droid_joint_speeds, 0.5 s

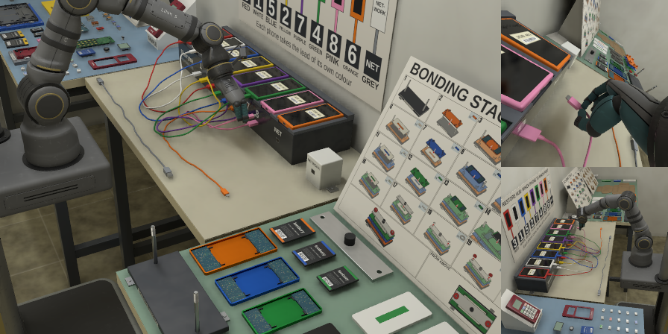R joints -3 18 -18 102 -40 52 113, 487 -199 79, 23 -3 -97, -16 -99 -1, 0, tips 15 32 90, 16 45 92, 6 37 57. Torso joints 474. Base. Camera -144 -1395 802, 41 74 -54, 88 -47 2

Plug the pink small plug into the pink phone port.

[0.03, 0.09, 0.04, -0.12, 0.04, -0.08, -0.17, 1.00, 0.000, 0.000, 0.000, 0.000, 0.000, 0.000, 0.000, 0.000, 0.000, 0.000, 0.000, 0.000, 0.000]
